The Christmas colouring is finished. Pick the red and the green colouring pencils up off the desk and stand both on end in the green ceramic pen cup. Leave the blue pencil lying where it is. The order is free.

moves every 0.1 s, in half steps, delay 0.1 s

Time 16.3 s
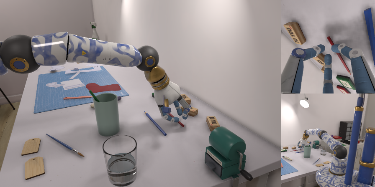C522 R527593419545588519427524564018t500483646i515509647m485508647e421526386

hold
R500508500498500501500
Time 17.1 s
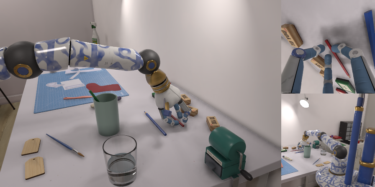C522 R527596419543588518426523564018t500483646i514509646m485508647e422530388

Rt500503500i498499500m503498500
R500502500t500505500i496498500m505497500
R500504500
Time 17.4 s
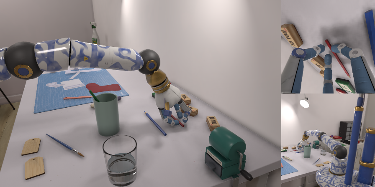C522 R527596419543588518426523564017t500484646i514508646m486508647e422531388

R500506500t500505500i496498500m505497500
Rt500505500i497498500m505497499
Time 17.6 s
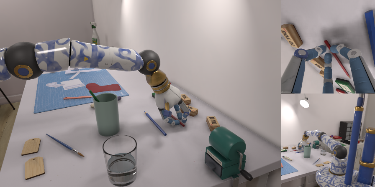C522 R527596419544588518426524564010t500487646i511507646m489506647e422531388

Rt500505500i497498501m505497500
Rt500505500i501500501m505497500
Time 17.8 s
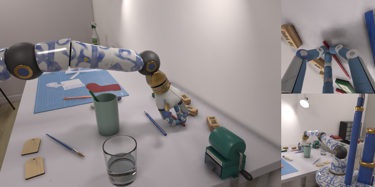C522 R527597419544588518426524564004t500490647i509505646m491505647e422531388

Rt500502499i498499499m503499498
Rt500505497i494496496m508496495
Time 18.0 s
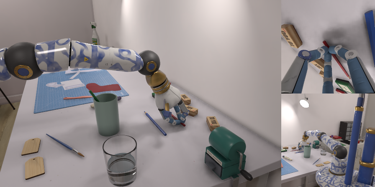C522 R527597419544588518426524564001t500492647i509505647m493504648e422531388

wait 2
R500500500
R500494500t500506497i493496496m509496495
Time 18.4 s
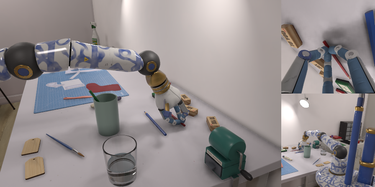C522 R527597419544588518426524564000t500493646i508504646m493503647e422531388

R497486499t500506496i492495495m510495494
R497474499t500507496i491495494m511495493
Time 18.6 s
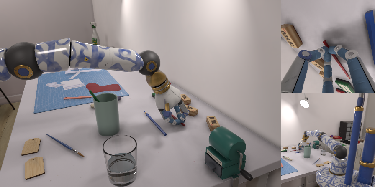C522 R527596419543588518426523564000t500493646i508504646m493503647e422531388

R497464497t500508496i490494494
R493456498t500508495i489494493m512494492
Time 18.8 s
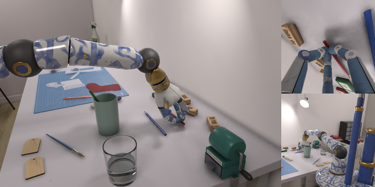C522 R527594419544588518426524564000t500493646i508504646m493503647e422528387

R490448497
R492450497
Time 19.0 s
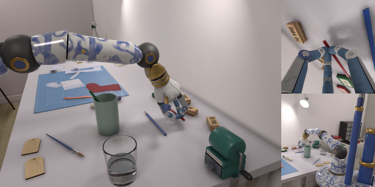C522 R527589419544588518427524564000t500493646i508504646m493503646e421525387

R495460498
R497478499
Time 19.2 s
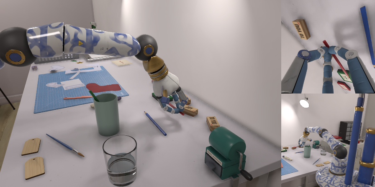C522 R526584418544588518427524564000t500493646i508504646m493502646e420521386

hold
hold
